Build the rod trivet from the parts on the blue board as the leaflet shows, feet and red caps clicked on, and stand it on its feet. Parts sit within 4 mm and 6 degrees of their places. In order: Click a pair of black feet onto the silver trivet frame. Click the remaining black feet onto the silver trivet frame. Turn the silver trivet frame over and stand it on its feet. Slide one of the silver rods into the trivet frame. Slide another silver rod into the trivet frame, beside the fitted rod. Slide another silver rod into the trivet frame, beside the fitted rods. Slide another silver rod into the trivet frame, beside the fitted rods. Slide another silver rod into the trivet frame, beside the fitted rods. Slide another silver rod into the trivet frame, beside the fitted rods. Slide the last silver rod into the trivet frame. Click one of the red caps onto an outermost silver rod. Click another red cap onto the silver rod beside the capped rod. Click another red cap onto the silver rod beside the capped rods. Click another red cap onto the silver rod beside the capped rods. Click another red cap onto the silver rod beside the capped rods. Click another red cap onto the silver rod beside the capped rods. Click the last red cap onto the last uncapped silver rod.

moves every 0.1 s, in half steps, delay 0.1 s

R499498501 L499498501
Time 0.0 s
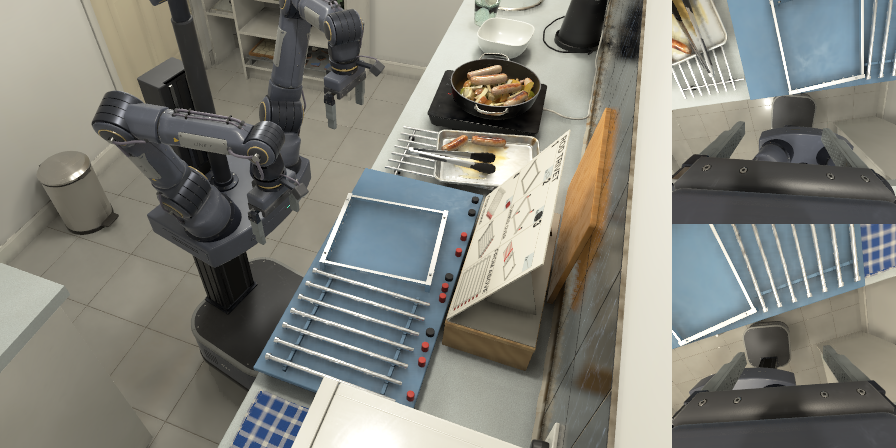C547 R457728464500600500442500419110e382665484 L497707538500600500442500418110e468663609

B502496502
B507487509
B513475517
L498500494 B520464525
B525455530
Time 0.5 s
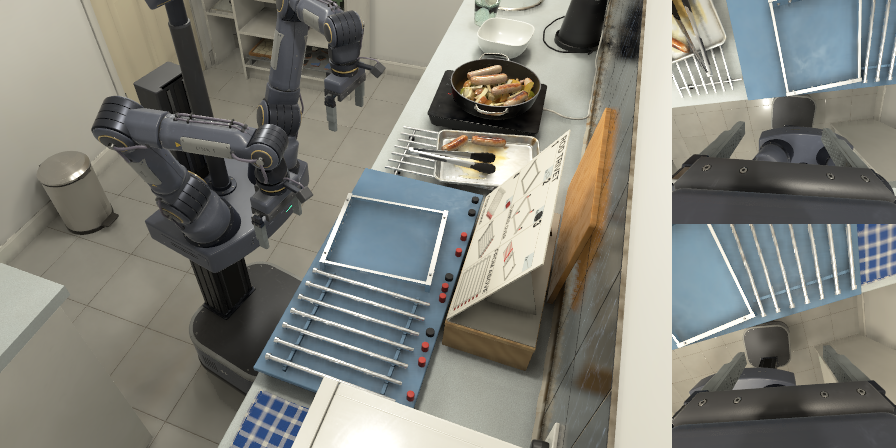C547 R460727456500600500446500416110e384665472 L497707532500600500446500416110e465663601

B529448536
B531445537
R498500501 B531446537
B528450535
B525455532
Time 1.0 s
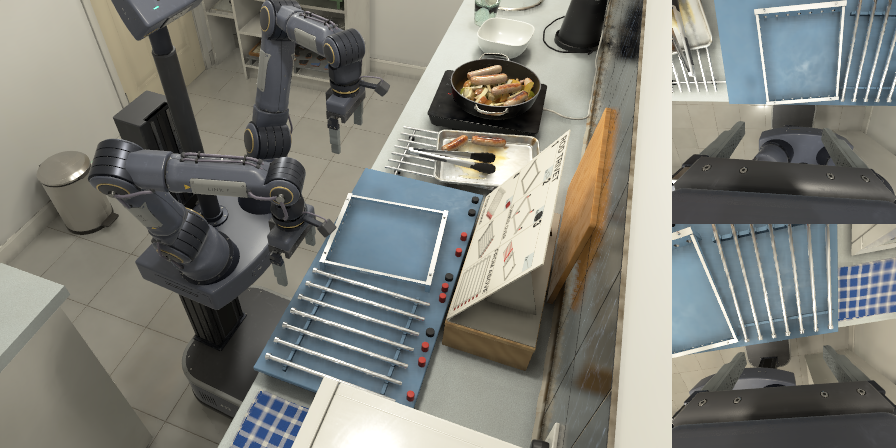C547 R472728432500600500457500410110e394665438 L498707512500600500457500410110e457663577

B520464524
B514475517
B506488508
hold
hold
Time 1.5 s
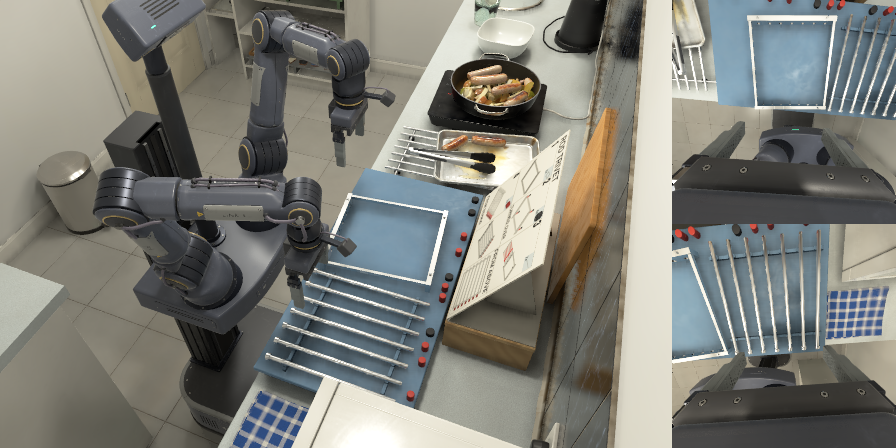C547 R477728423500600500462500407110e399665425 L499707505500600500462500407110e454663567

hold
hold
hold
hold
hold
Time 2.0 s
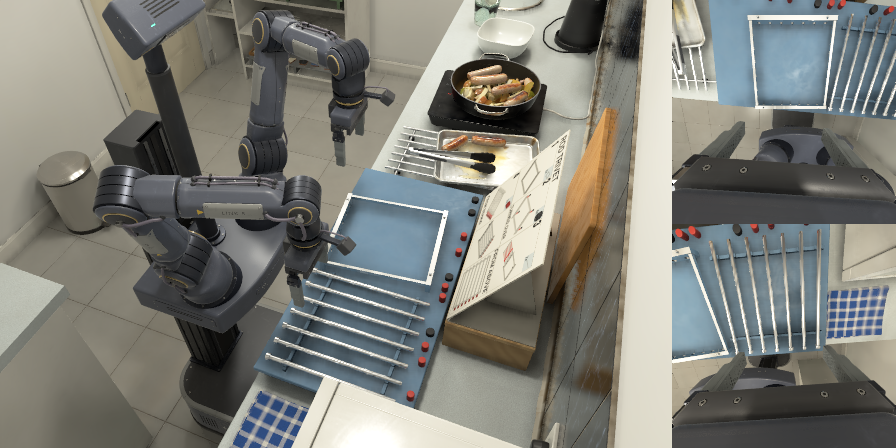C547 R477728423500600500462500407110e399665425 L499707504500600500462500407110e455663567

R521512500499500498460 L521516505499500498460
R545528498498500496460 L545534507498500496460
R568544499497500495460 L567550509498500496460
R580550500498500492500 L577558512497500495500
R584552500497500490500 L582562512498500492500
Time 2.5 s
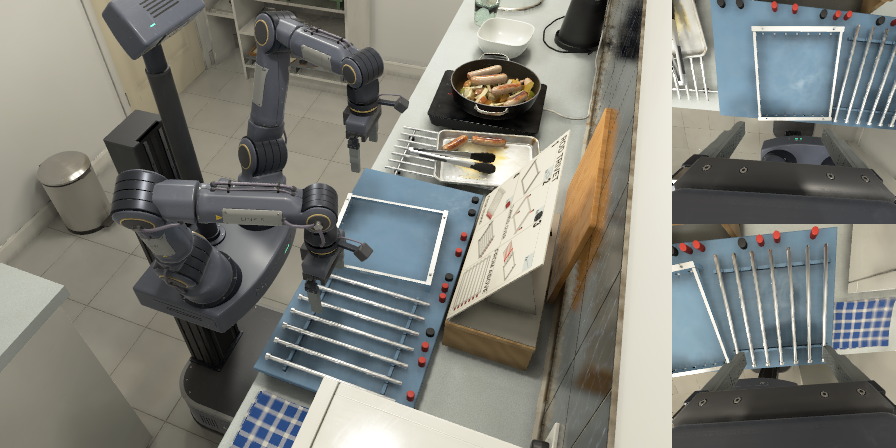C547 R490736422503600499462500407097e410667423 L512717506502600499462500407100e458663564

R586554499497500490460 L585564513498500492460
R588554498495500491460 L585564513498500492460
R588556498495500491461 L587564514496500493460
R588554498497500490500 L586564512496500493500
R585552497497500490500 L582562512498500492500
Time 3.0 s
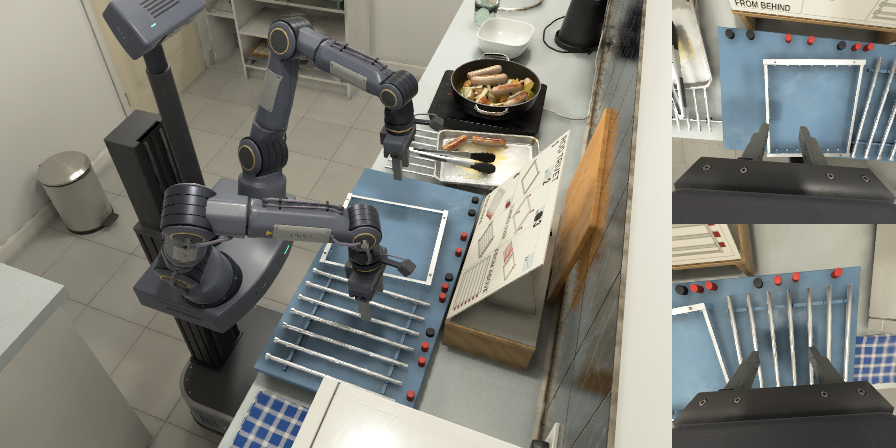C547 R513750422510599496462500407070e431674420 L535734509508600497462500407031e468665558

R585554497497500490500 L584562511498500492500
R585554497495500491500 L585562513496500493500
R583550498495500491500 L585562513496500493500
R579548498497500490500 L584560511498500492500
R561538499498500492500 L583560510498500492500
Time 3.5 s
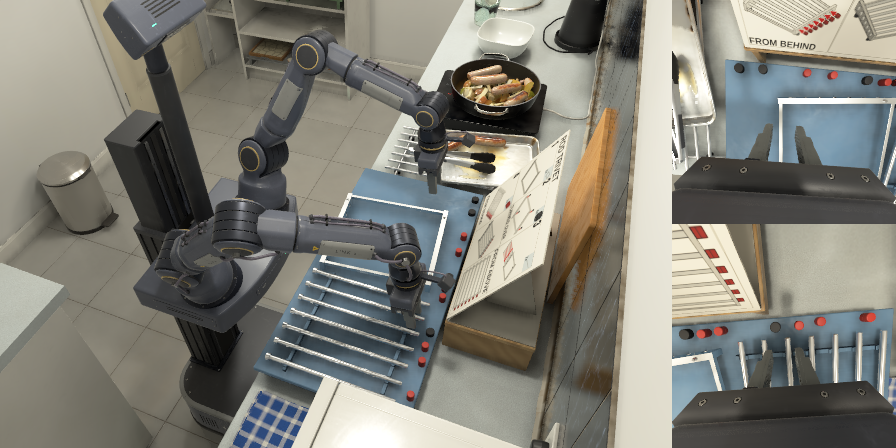C547 R536765421517598493462500407031e450685422 L558751513513599495462500407032e483672551

R540524499 L583562510496500493500
R518508499498500496500 L581560511496500493500
L576558511498500492500
L561544508
L539528504498500496500
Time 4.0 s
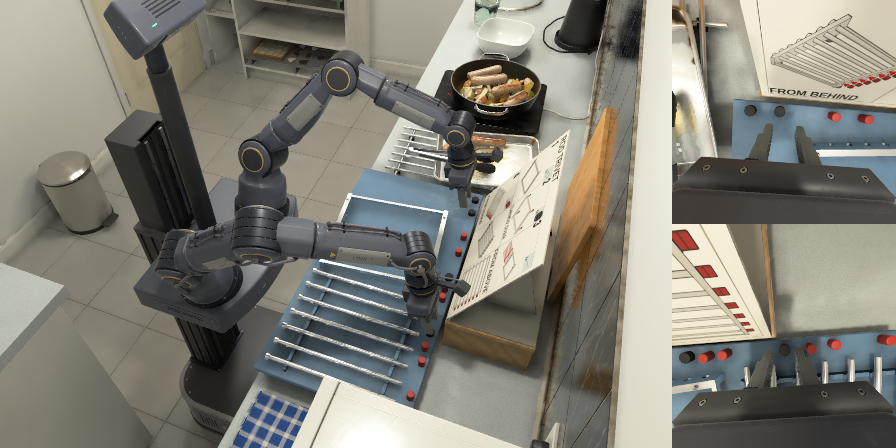C547 R542768421519598492462500407031e454689422 L578767516518598493462500407032e498684546

L519512501
hold
hold
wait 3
L496496500
R496498500
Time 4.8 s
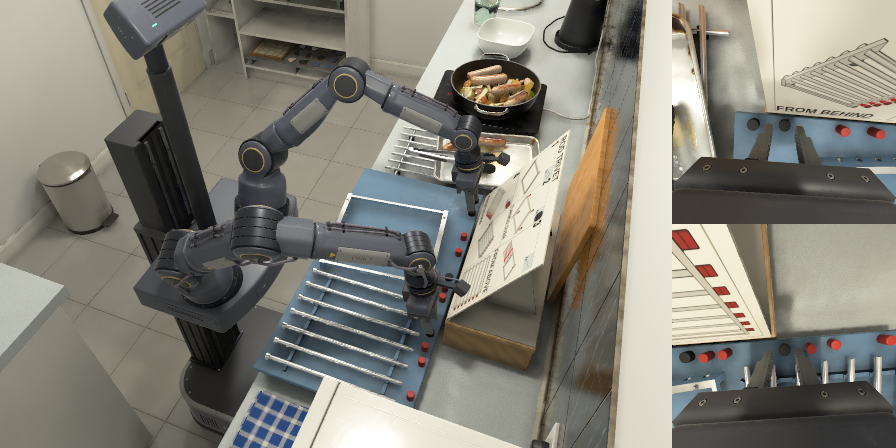C547 R541768421519598492462500407031e454689422 L581768516519598492462500407032e499686546

hold
hold
hold
R499516498 L499516498
R499532498 L500532496499500498500
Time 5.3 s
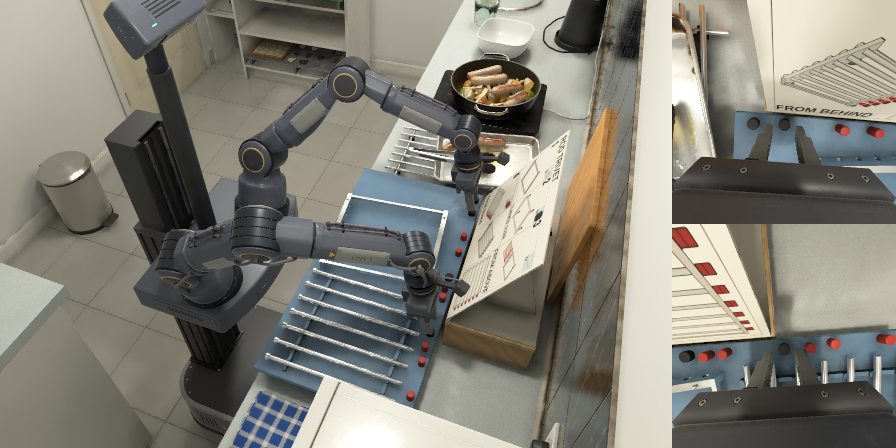C547 R541769421519598492462500407031e455689422 L581769516519598492462500408032e500686546

R500538500 L501536497
R498530501 L499530498
R497516499500502500500 L497516499
hold
hold
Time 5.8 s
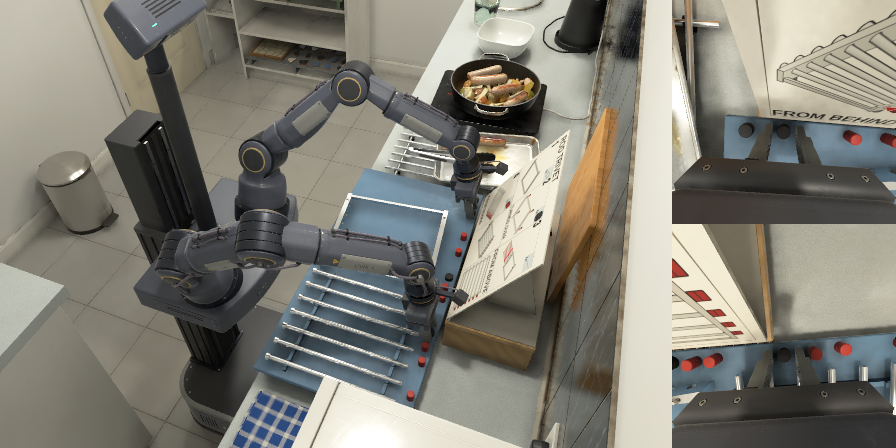C547 R542776421519598492461500408031e456691422 L581776515519598492462500407032e501688545

R498498501500500500469 L498498501500500500469
hold
hold
hold
hold
hold
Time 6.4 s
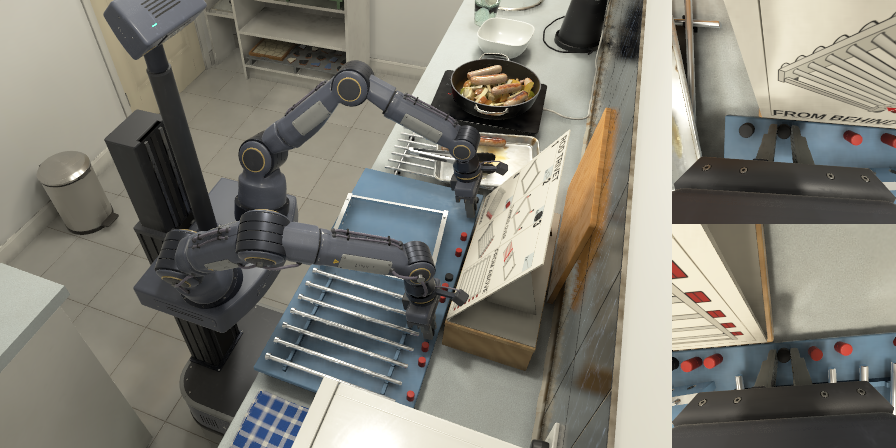C547 R542776421519598492461500408018e457691422 L581776515519598492462500407019e501688545

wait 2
R496470500 L496470500
R491444505 L489444497
R468440529e467468502 L464436483
R441460555 L434450470
R424476569 L414464460
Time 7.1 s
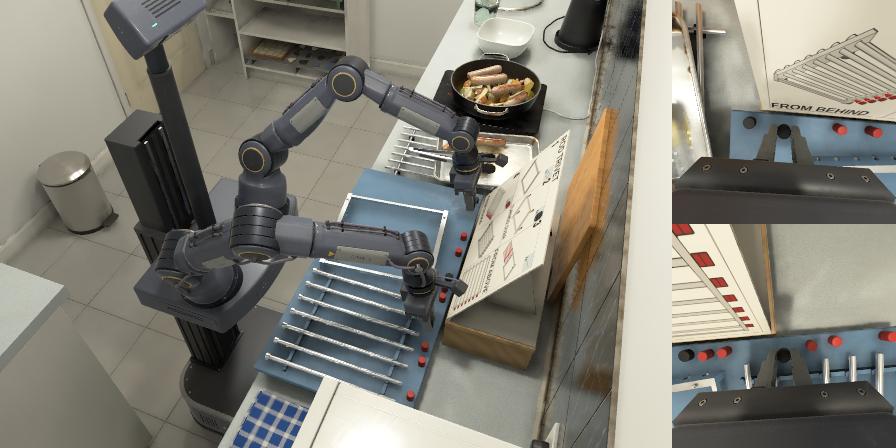C547 R538767425519598492461500408018e450684423 L577766513519598492462500407019e494681546

R419486574 L414478460
R419492576 L433498468
R417494577 L460512481
R418494575 L483512493
R418494575
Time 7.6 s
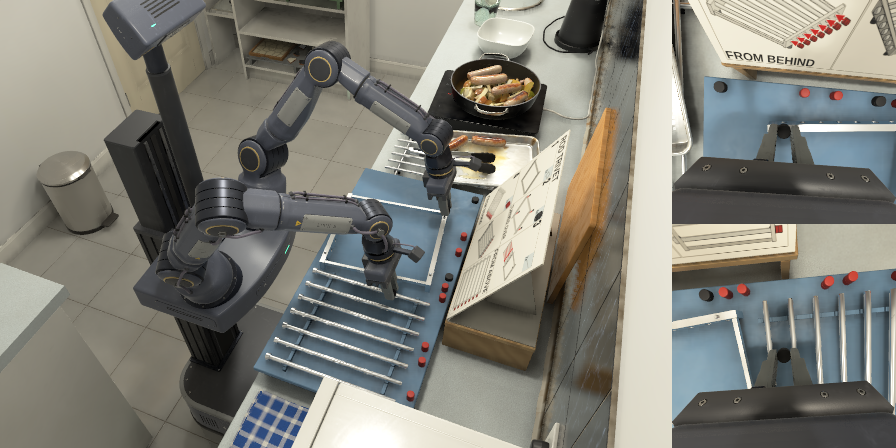C547 R517764444519598491461499408018e436673429 L561764505519598492462500407019e487675546

R417494577
R417494577
R417494577
R417494577
R419494576
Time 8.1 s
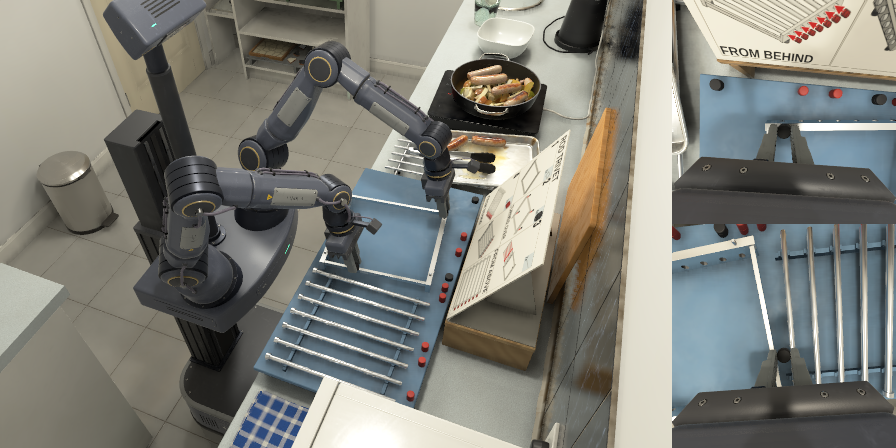C547 R496762464519598491461500408018e424666434 L560764505519598492462500407019e487675546

R424496569
R442506552
R466516530
R486514512
R495506503
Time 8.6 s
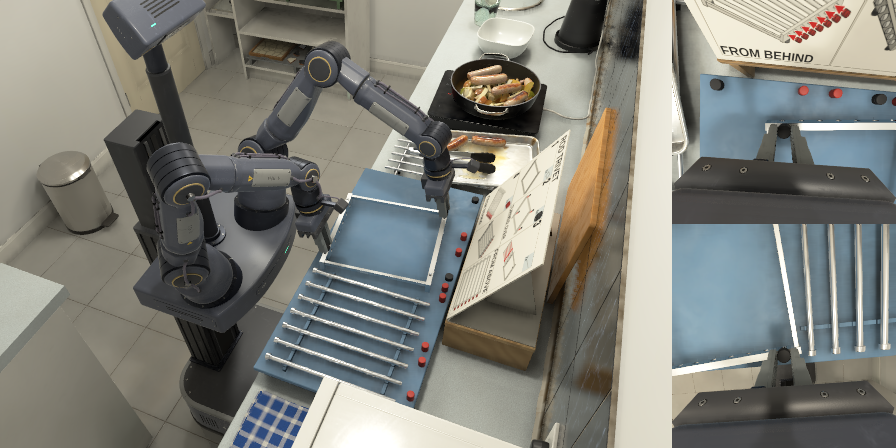C547 R481764478519598492461499408018e421664438 L560764505519598492462500407019e487675546

hold
hold
R497506499 L500506500
R497512499 L500512500
R497516499 L500514500
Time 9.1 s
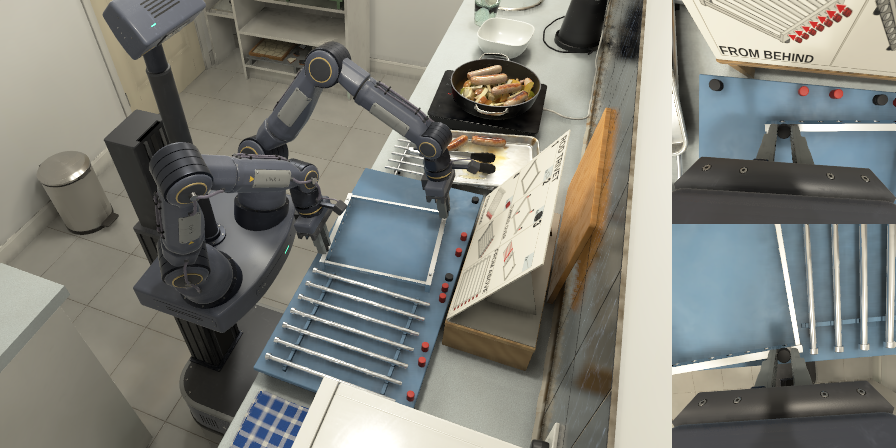C547 R481766477519598492461500408018e422664438 L561766505519598492462500407019e487676545

R497514499 L497512499
R497508499
hold
hold
R498506501 L498508501
R498514501 L498516501
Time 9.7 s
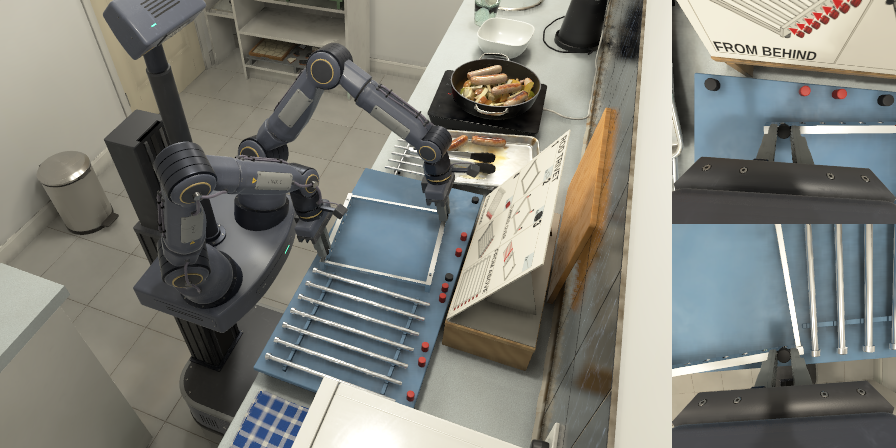C547 R481768477519598492461500408018e424665439 L561768505519598492462500407019e488676545

R498516501 L498522501
R498520501 L498528501
R497520499
R497518499
R497508499 L498510501
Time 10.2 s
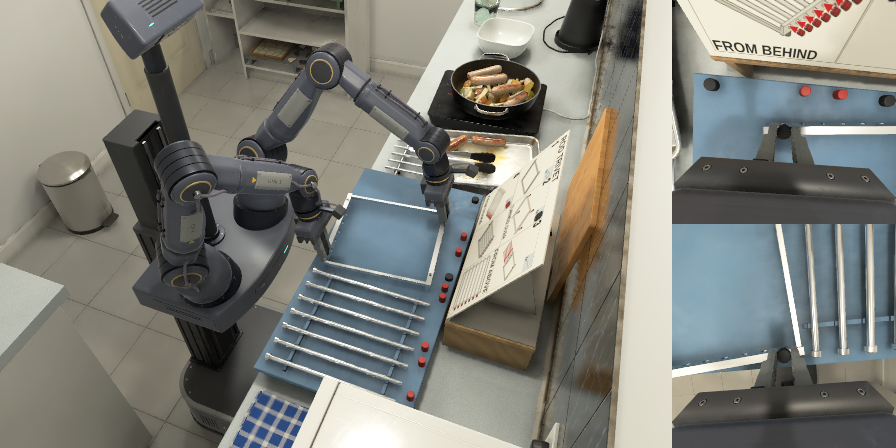C547 R481769478520598492461500408019e424665439 L561769505521597491462500407019e488676545

R497498499 L496500500
R497492499 L496490500
R497484499 L497484499
L497484499
hold
